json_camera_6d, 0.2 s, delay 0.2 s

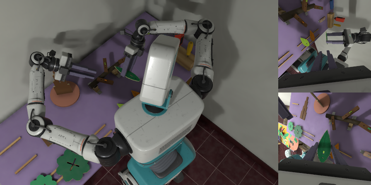R -65 -109 1434, -31 75 58, 45 -43 79, 57. L -223 -89 1333, 89 21 41, 39 -81 -44, 20. Base. Camera 1422, 2 -49 -87
{"right": {"position": [-0.065, -0.109, 1.434], "rotation": [-0.838, -0.506, 0.204, 0.449, -0.426, 0.786], "gripper": 0.057}, "left": {"position": [-0.223, -0.089, 1.333], "rotation": [-0.241, -0.554, 0.797, 0.394, -0.806, -0.442], "gripper": 0.020}, "base": [0.000, 0.000, 0.000]}

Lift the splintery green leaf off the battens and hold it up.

{"right": {"position": [-0.126, -0.079, 1.372], "rotation": [-0.906, -0.417, -0.070, 0.129, -0.430, 0.894], "gripper": 0.053}, "left": {"position": [-0.223, -0.089, 1.333], "rotation": [-0.247, -0.555, 0.794, 0.398, -0.805, -0.439], "gripper": 0.020}, "base": [0.000, 0.000, 0.000]}
